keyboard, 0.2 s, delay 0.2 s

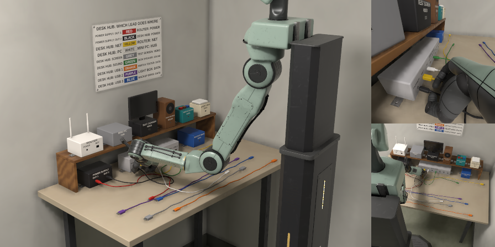R -212 961 2193, -39 83 41, 71 -2 70, 5, tips 22 39 129, 24 74 131, 8 52 89, -14 48 80. Base. Camera 1760, 0 32 95, 100 0 0

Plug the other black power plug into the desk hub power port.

> x5 thumb 0 4 0 index 1 -4 0
